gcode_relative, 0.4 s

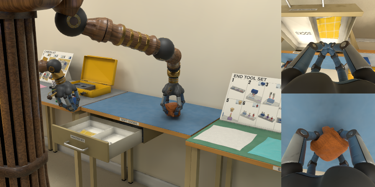R 785 -497 180, 1 0 -100, 70 71 0, 53, tips 0 -37 179, 35 0 178, 0 36 178, -36 0 179. L 536 53 212, 29 -19 -94, -39 87 -30, 5, tips 0 13 177, 12 -1 178, 0 -12 178, -12 0 178. Base. Camera -1070 -949 795, 91 32 -26, 34 -94 0

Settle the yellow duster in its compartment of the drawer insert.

T1 G91 G1 X-6.0 Y6.4 Z34.8 A0.0 B0.0 C0.0 S53.0
T2 G91 G1 X0.0 Y0.0 Z0.0 A0.0 B0.0 C0.0 S0.0
T2 M100 (ring) 0.6 -1.3 -0.2
